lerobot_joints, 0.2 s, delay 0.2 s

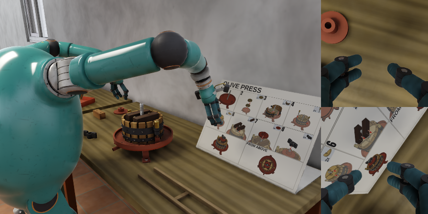R joints 84 103 -85 109 -101 61 12, 460 -504 975, 35 -20 -91, -89 -37 -26, 37, tips 0 -28 145, 12 26 147, -12 27 147. L joints 97 52 -86 92 -99 69 -30, 567 140 943, 30 -1 -95, -7 -100 -1, 38, tips 0 28 145, 12 -26 147, -12 -27 147. Torso joints 477. Base. Camera -457 -962 1338, 74 60 -30, 62 -78 -3
{"right_j1.pos": 83.7, "right_j2.pos": 102.9, "right_j3.pos": -84.6, "right_j4.pos": 109.3, "right_j5.pos": -100.6, "right_j6.pos": 60.5, "right_j7.pos": 12.1, "right_grip.pos": 29, "right_thumb_x.pos": 0.0, "right_thumb_y.pos": -27.7, "right_thumb_z.pos": 145.5, "right_index_x.pos": 11.5, "right_index_y.pos": 26.2, "right_index_z.pos": 146.5, "right_middle_x.pos": -11.5, "right_middle_y.pos": 26.7, "right_middle_z.pos": 147.0, "left_j1.pos": 96.8, "left_j2.pos": 52.1, "left_j3.pos": -85.8, "left_j4.pos": 92.4, "left_j5.pos": -99.3, "left_j6.pos": 69.3, "left_j7.pos": -30.0, "left_grip.pos": 30, "left_thumb_x.pos": 0.0, "left_thumb_y.pos": 28.0, "left_thumb_z.pos": 145.2, "left_index_x.pos": 11.5, "left_index_y.pos": -26.4, "left_index_z.pos": 146.6, "left_middle_x.pos": -11.5, "left_middle_y.pos": -27.0, "left_middle_z.pos": 146.6, "t1.pos": 476.8, "forward.pos": 0.0, "left.pos": 0.0, "turn_left.pos": 0.0}

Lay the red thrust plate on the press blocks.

{"right_j1.pos": 83.5, "right_j2.pos": 102.6, "right_j3.pos": -84.7, "right_j4.pos": 109.1, "right_j5.pos": -100.7, "right_j6.pos": 60.5, "right_j7.pos": 12.1, "right_grip.pos": 29, "right_thumb_x.pos": 0.0, "right_thumb_y.pos": -27.1, "right_thumb_z.pos": 145.6, "right_index_x.pos": 11.5, "right_index_y.pos": 25.4, "right_index_z.pos": 146.6, "right_middle_x.pos": -11.5, "right_middle_y.pos": 26.7, "right_middle_z.pos": 147.0, "left_j1.pos": 91.3, "left_j2.pos": 54.8, "left_j3.pos": -87.2, "left_j4.pos": 80.2, "left_j5.pos": -97.1, "left_j6.pos": 62.2, "left_j7.pos": -43.3, "left_grip.pos": 30, "left_thumb_x.pos": 0.0, "left_thumb_y.pos": 28.1, "left_thumb_z.pos": 145.2, "left_index_x.pos": 11.5, "left_index_y.pos": -26.5, "left_index_z.pos": 146.5, "left_middle_x.pos": -11.5, "left_middle_y.pos": -27.2, "left_middle_z.pos": 146.5, "t1.pos": 477.6, "forward.pos": 0.0, "left.pos": 0.0, "turn_left.pos": 0.0}
